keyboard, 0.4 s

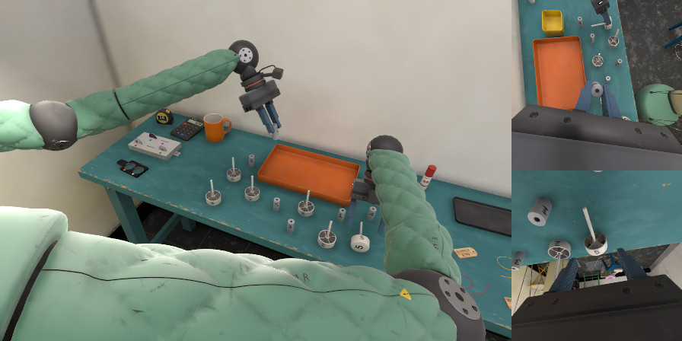R 306 659 529, -15 88 -45, 95 0 -31, 73. L 55 479 748, 43 84 -34, -68 5 -73, 19. Camera 1541, 0 66 75, 100 0 0

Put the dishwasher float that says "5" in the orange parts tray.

R> s1 L> d1 f4 w1 x10
